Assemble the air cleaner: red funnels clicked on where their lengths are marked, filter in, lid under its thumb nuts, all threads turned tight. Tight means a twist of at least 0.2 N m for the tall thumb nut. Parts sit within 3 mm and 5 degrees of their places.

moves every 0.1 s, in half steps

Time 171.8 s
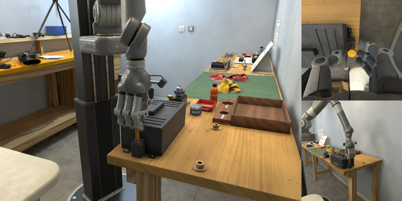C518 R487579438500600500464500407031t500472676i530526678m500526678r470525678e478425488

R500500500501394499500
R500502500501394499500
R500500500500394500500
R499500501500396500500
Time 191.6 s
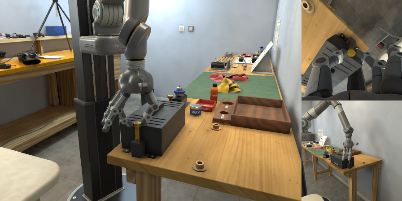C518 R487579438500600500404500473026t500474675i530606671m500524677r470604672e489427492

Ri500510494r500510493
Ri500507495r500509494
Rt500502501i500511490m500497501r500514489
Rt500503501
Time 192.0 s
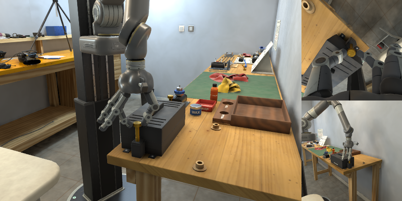C518 R487579438500600500404500473027t500474675i530615665m500524678r470619662e489427492

R500500500500502500500m500496500
R500500500500504500500t500505500m500495500
R500500500500506500500t500501500m500498500
R500500500500518500500t500515495i500504496m500478491r500498502
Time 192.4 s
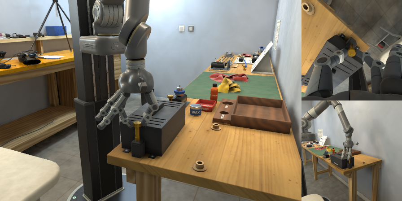C518 R487579438500600500402500478022t500476676i530619662m500521678r470624658e489427493

R500502500500530500500t500529486i500501499m500457476r500493505
R500500500500538500500t500537480i500497503m500448465r500493506
R500500500500544500500t500534481i500495504m500450467r500492506
R499498499500546500500t500534482i500494504m500450468r500492506
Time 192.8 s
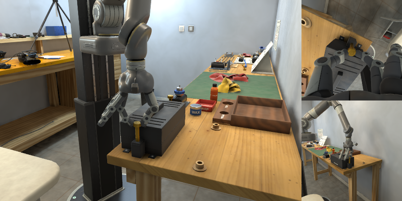C518 R487579439500600500400500508016t500479675i530614666m500518677r470616664e493429494

R499498493500544500500i500494504r500492506
R497498491500536500500t500535482i500495503m500449467r500492505
R497498491497526500500i500494504r500492505
R496498493497514500500i500494504r500492504
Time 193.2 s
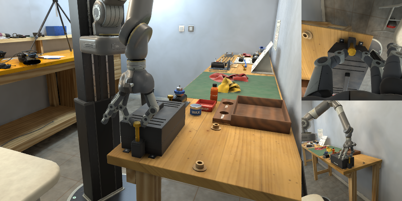C518 R487579439500600500405500530016t500479675i530607671m500518677r470606671e497430495

Ri500495503r500492504
Rt500534482i500498501m500450468r500493503
Ri500499500m500451468r500493503
Rt500526488i500499500m500461479r500496502
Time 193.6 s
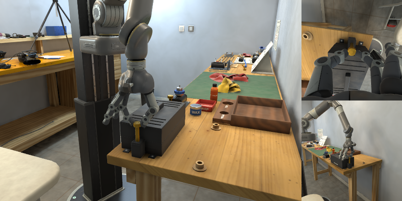C518 R487579439500600500405500532016t500479675i530603673m500518677r470597675e497430495

Rt500509497i500500501m500485495r500501500
Rt500499500i500501500m500501500r500504498
Rt500498500m500502500
Rt500498500m500503500
R497500494500500500500t500497500m500503500
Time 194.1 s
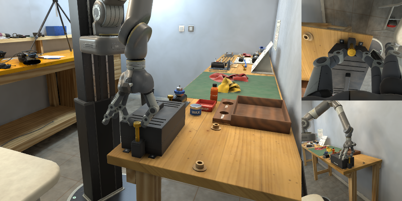C518 R487579438500600500405500532023t500475676i530604673m500521678r470600674e497430495

Rt500495500i500510493m500506500r500512493
Rt500494500i500515489r500518489
Rt500497500i500515489r500519488
Ri500512491r500512491
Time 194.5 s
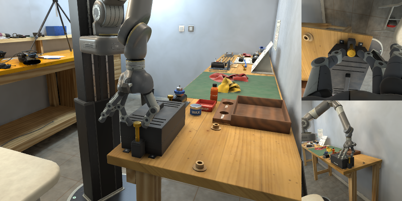C518 R487579438500600500405500532034t500470676i530616664m500527678r470616664e497430495

R500496500i500508494r500507494
R500484500r500504496
R500474503500498500500i500502498
R504472510500482500500i500502498
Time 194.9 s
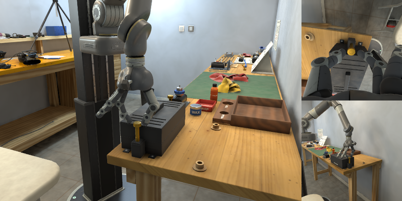C518 R487576438500600500405500531034t500470676i530622659m500527678r470623658e496428497

R508478517500462500500r500501499
R512484524500438500500i500503497
R514488534500420500500
R516490540500410500500
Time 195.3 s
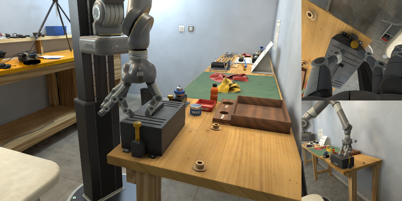C518 R489572443500600500401500487034t500470676i530622659m500527678r470624657e491422500

R516492540500406500500i500504496
R519494540501402501500
R518496541501402501500
R518498541501404499500
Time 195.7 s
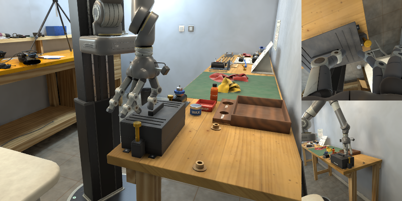C518 R493571453499600500437499422034t500470676i530622659m500527678r470624657e485416503

R518496541501404499500
R516496540501404501500
R519498540500404500500
R518500541501404499500
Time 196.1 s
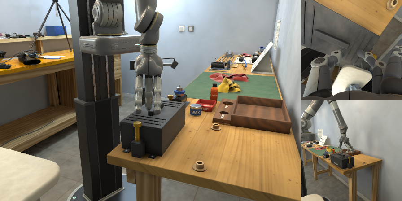C518 R498570462500600499508499400034t500470676i530622659m500527678r470624657e480413504

R515498541503406500500
R516498540500404500500
R518498541500404500500
R518498541501404501500
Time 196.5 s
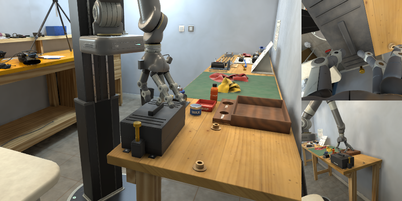C518 R501570471500600500574500433034t500470676i530622659m500527678r470624657e476411505

R518500541501404501500
R519500540501406499500
R519500540501406499500
R516500540500404500500
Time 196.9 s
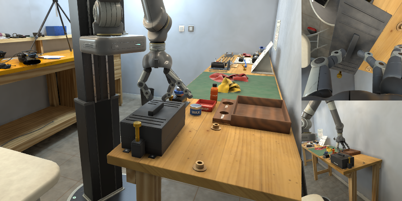C518 R505570480500600500600500501034t500470676i530622659m500527678r470624657e474410505

R518500541500404500500
R518500541500404500500
R516500540501404501500
R516500540501404501500
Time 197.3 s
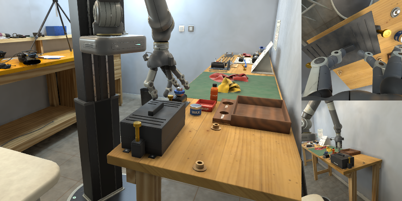C518 R509570489499600500572501570034t500470676i530622659m500527678r470624657e473410505

R518500541501404499500e492504489
R518500541501404499500e492506489
R516502540500406500500e499506490
R518504541500406500500e503508492
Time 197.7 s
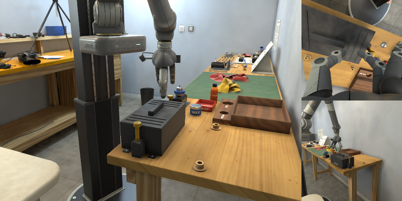C518 R513570498500600500504500600034t500470676i530622659m500527678r470624657e472411503

R521504541500404500500e506508492
R519504540500404500500e509510489
R516506540503404500500e513512487
R516512540503404500500e517514486
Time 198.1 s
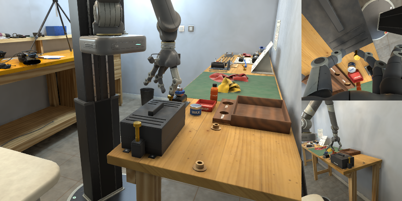C518 R517571507500600500435500576034t500470676i530622659m500527678r470624657e474413501

R516516540500406500500e523518486
R515520536500416500500
R514524531500430500500
R508528520500456500500
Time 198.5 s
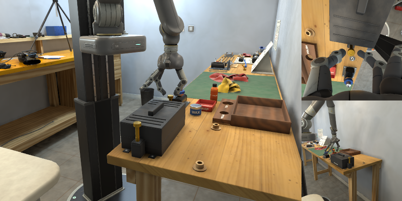C518 R521575515499600500402499520034t500470676i530622659m500527678r470624657e481417498

R504526510501478499500
R503514503501492499500
hold
hold
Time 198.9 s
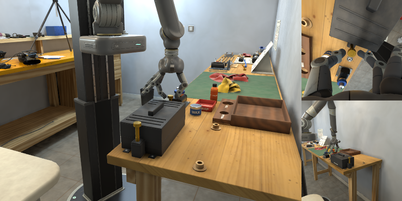C518 R521579517500600501400500510034t500470676i530622659m500527678r470624657e484420497

hold
R500500500t500504500i500503498m500497500
Rm500496500
R500500500500504500500t500504500
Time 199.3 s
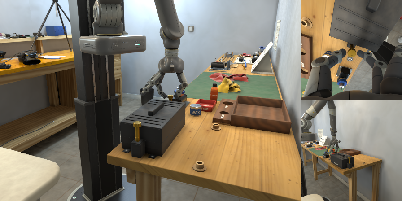C518 R521579517500600500401500510030t500472676i530624658m500525678r470624657e484420497

R500500500500510500500t500504500m500496500
R500500500500524500500t500504500m500496500
R500500500500542500500t500503499i500500501m500495499r500500501
R500500500500564500500t500514495i500495504m500477491r500496503
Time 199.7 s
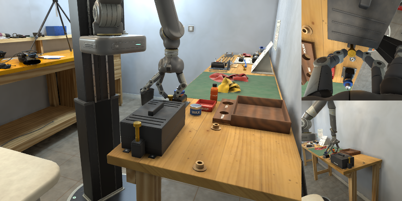C518 R521579517500600500404500529023t500476676i530625657m500522678r470625657e485420498

R500500500500582500500t500525489i500493506m500462480r500493506
R500498500499592501500t500528487i500490508m500459477r500493506
R500498500499598501500t500526488i500494505m500461479r500492506e510492516
R500498500500600500500t500524489i500496503m500464481r500492506
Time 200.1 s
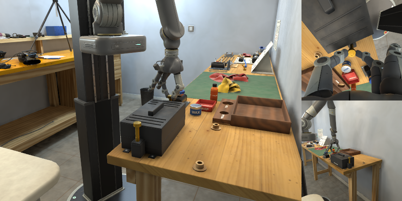C518 R521579517499600500445500584018t500478675i530612668m500519677r470617663e488418501

R500498500500598500500t500523490i500498502m500465483r500492505
R500498500500598500500t500522491i500497502m500467484r500492505
R500498500500600500500t500521491r500492505
R500498500500598500500t500520492m500468485r500492505
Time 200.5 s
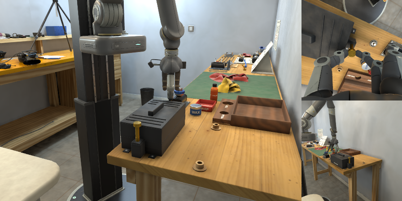C518 R521579517500600501509500600018t500478675i530608670m500520677r470608669e490417506

R500498500500598500500m500469486r500492505
R500498500499600501500m500470486r500491504
R500498500499598501500t500519492
R500498500500598500500m500471487r500495502
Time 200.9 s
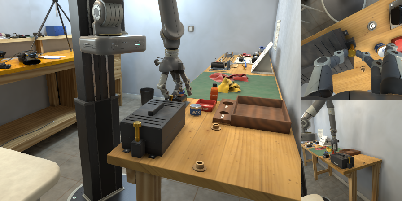C518 R521579517500600500582500557018t500478675i530606672m500520677r470596675e494415513

R500498500500598500500
R500498500500598500500
R500498500500598500500t500518493m500472487
R500498500499598501500
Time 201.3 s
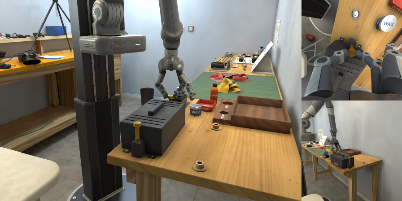C518 R521579517500600501599500484018t500478675i530606672m500520677r470595676e498414519

R500498500499600501500m500472488
R500498500500598500500
R500498500500596500500m500473488
R500498500500586500500
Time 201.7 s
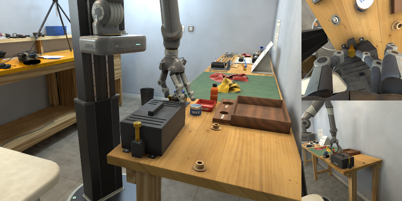C518 R521579517500600500560500420018t500478675i530606672m500520677r470594676e500414524

R500498500500572500500t500517494m500474489
R500498500500558500500
R500498500500542500500t500516494m500476490
R500498500500522500500
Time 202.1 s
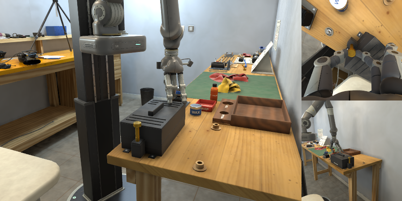C518 R521579517500600500517500402019t500478675i530606672m500520677r470594676e502413526

Rt500515494m500478490
Rt500514495m500478491
R500498500500500500500m500479492
Rt500510496i500501499m500484494
Rt500504499i500501500m500494498
R500498500500498500500t500499500i500501500m500501500
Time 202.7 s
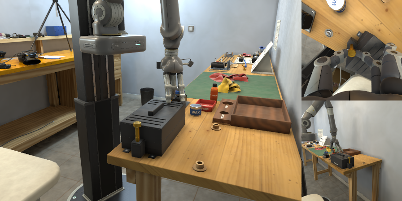C518 R521579517500600500515500401020t500477675i530605673m500520678r470594676e502413526

R500498500500494500500t500498500m500502500
R500500500500486500500t500497500m500503500
R500500500500466500500t500497500m500503500
R500500500500444500500
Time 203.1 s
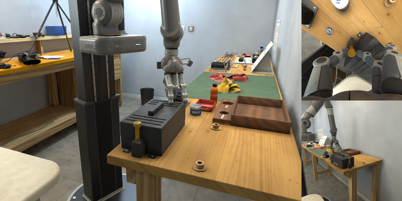C518 R521579517500600500529500404026t500474676i530605672m500523678r470594676e501413526

R497500500500428500500t500498500i500508495m500502500r500511494
R497500500500420500500i500512492r500520489
R500500500500430500500t500499500i500509494m500501500r500520488e488502479
R500500500500450500500t500499500i500512491m500501500r500515490
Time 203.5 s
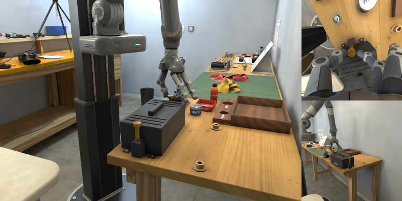C518 R521579517500600500575500434030t500472676i530614666m500525678r470611667e499413522

R500500500500476500500m500501500r500511491
Rt500499500i500508493r500508494
R500500500501500501500r500506495
Ri500503497
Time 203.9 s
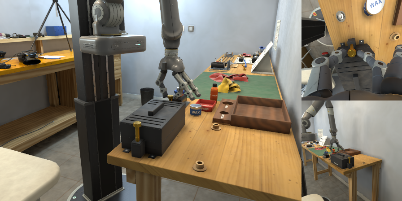C518 R521579517500600500582500443031t500472676i530623658m500526678r470623658e499414521

hold
Rt500504500m500496500
Rt500505500m500495500
Rt500505500
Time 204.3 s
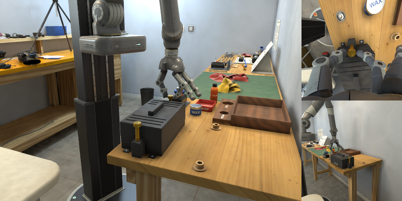C518 R521579517500600500582501443026t500474676i530624657m500523678r470624657e498414520

R500500500500502500500t500505500m500495500
R500500500500508500500t500501500m500499500
R500500500500520500500t500515494i500497503m500477490r500497503
R500500500500534500500t500529486i500493506m500457476r500495505
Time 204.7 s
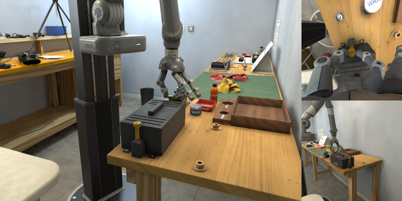C518 R521579517500600500578501437021t500477676i530624657m500521678r470624657e499414521

R500500500500562500500t500538478i500493506m500445462r500493506
R500498500499586499500i500492506r500492506
R500498500499576499500t500538479i500492506m500446463r500492506
R500498500500554500500i500492506r500492506
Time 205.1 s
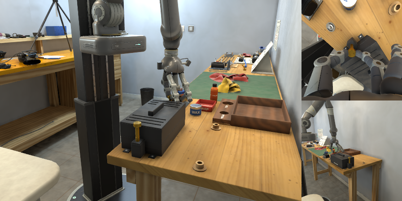C518 R521579517500600500535500406017t500479675i530615665m500519677r470615665e501414524

R500496500501536501500i500492505r500492505
R500496500500524500500i500492505r500492505
R500498500500514500500i500492505r500492505
Ri500492505r500492505
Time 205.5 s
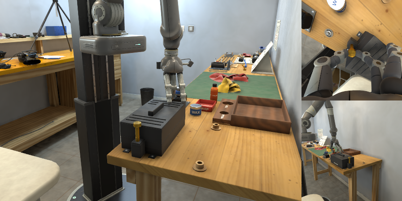C518 R521579517500600500515500401017t500479674i530605671m500519677r470605671e501414525

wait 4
R499496499
hold
hold
Rt500520491m500469485
R499496499500500500500t500499500m500499500
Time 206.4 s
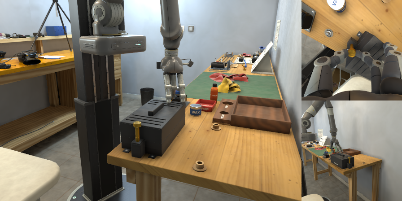C518 R521579517500600500515500401017t500479675i530599675m500519677r470600675e501414525

R499496499500494500500t500499500m500501500
R500496500500486500500t500498500m500502500
R500498500500468500500t500498500m500503500
R499500501501448501500
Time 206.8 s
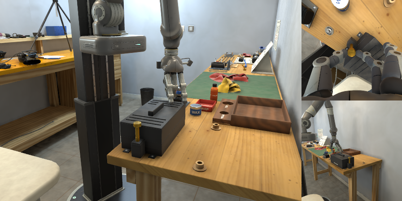C518 R521579516500600500529500404024t500475675i530599675m500522678r470600675e500413525

R499500501501438501500
R500500500500440500500t500500499
R500500500500446500500t500499500i500508495m500501500r500508495
R500500500500456500500t500498500i500515491m500502500r500515491
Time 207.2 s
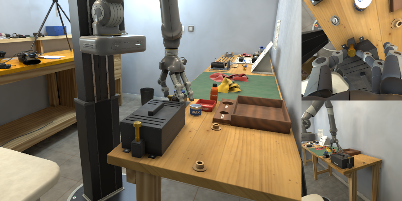C518 R521579517500600500568500427026t500474675i530601674m500524678r470601674e499413523

R500500500500476500500t500498501i500519487m500502500r500519487
R500500500500492500500t500498501m500502500
Ri500509492r500509492
Ri500507494r500508493
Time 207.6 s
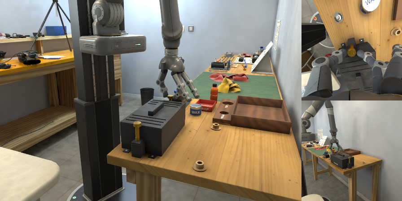C518 R521579517500600500576500435030t500472676i530619662m500526678r470616664e499413522

Rt500499500r500509492
Ri500503497r500508493
Rr500505496
R500502500i500501499r500504496
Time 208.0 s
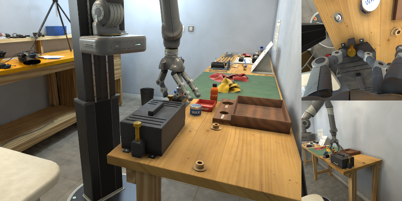C518 R521579517500600500576500435031t500471676i530624657m500526678r470623658e499413522

Rr500501499
hold
hold
Rt500504500m500497500
R500500500500502500500t500505500m500491500
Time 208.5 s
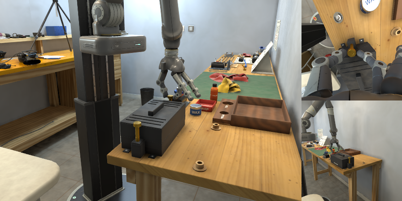C518 R521579517500600500576500435029t500473676i530625657m500525678r470625657e499414522

Rm500496500
R500500500500506500500t500505500m500496500
R499500501500518500500t500506498i500499501m500490497r500499501
R500500500500534500500t500521491i500496504m500467484r500496504
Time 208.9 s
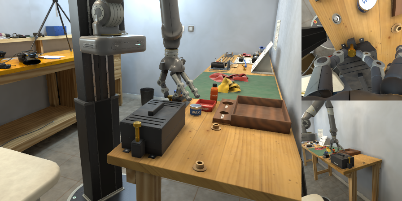C518 R521579517500600500568500427020t500477676i530624657m500520678r470624657e500414523

R500500500500552500500t500534482i500493506m500449468r500493506
R497498500500566500500t500538479i500492506m500446462r500491507
R499498501500562500500i500492506m500446462r500491507
R499498501500550500500i500492506r500494504
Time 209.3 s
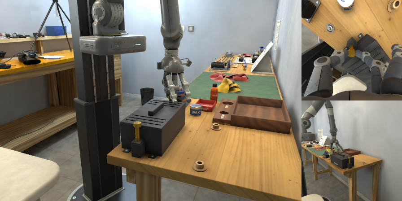C518 R521579517500600500530500405017t500478675i530615664m500519677r470610669e501414525

R500498500500536500500i500492505r500497502
R500498500500526500500i500492505
R500496500500516500500i500492505
Ri500492505r500502498
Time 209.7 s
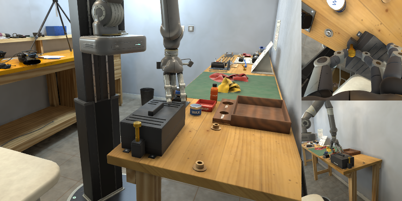C518 R521579517500600500515500401017t500478675i530605671m500519677r470605672e502414526

Ri500492505
Ri500492504
R500498500
hold
Rt500520492i500500501m500469485r500503498
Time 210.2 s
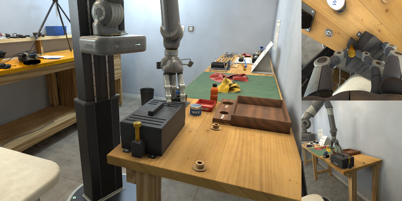C518 R521579517500600500516500401017t500478675i530596676m500519677r470602674e502414526

Rt500499500i500502499m500499500r500501500
R500498500500498500500t500499500i500502499m500501500
R500498500500492500500t500498500m500502500
R500500500501478501500t500497500m500503500
